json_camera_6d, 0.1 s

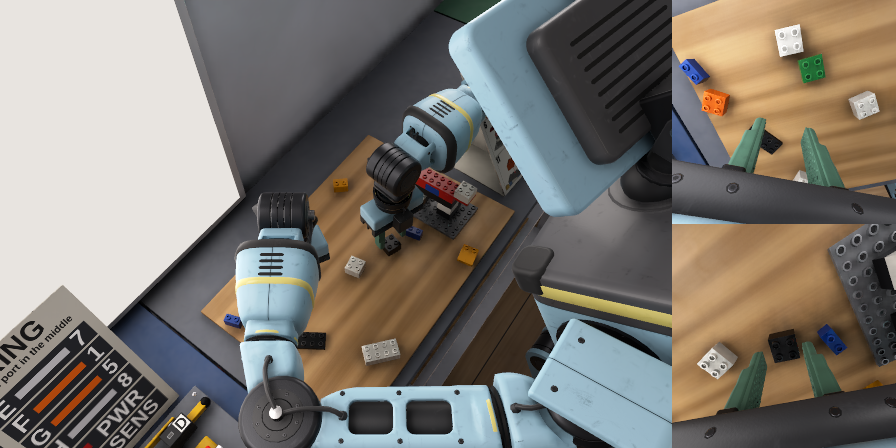R 108 24 1135, 5 55 83, 83 -48 27, 41. L -65 103 1028, 6 56 83, 92 -36 18, 41. Base. Camera 1741, -6 -55 -83
{"right": {"position": [0.108, 0.024, 1.135], "rotation": [-0.548, -0.679, 0.489, 0.835, -0.482, 0.267], "gripper": 0.041}, "left": {"position": [-0.065, 0.103, 1.028], "rotation": [-0.397, -0.747, 0.532, 0.916, -0.360, 0.178], "gripper": 0.041}, "base": [0.000, 0.000, 0.000]}

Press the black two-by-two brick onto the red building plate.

{"right": {"position": [0.109, 0.028, 1.144], "rotation": [-0.548, -0.678, 0.489, 0.834, -0.482, 0.267], "gripper": 0.041}, "left": {"position": [-0.065, 0.103, 1.029], "rotation": [-0.397, -0.747, 0.533, 0.916, -0.360, 0.178], "gripper": 0.041}, "base": [0.000, 0.000, 0.000]}
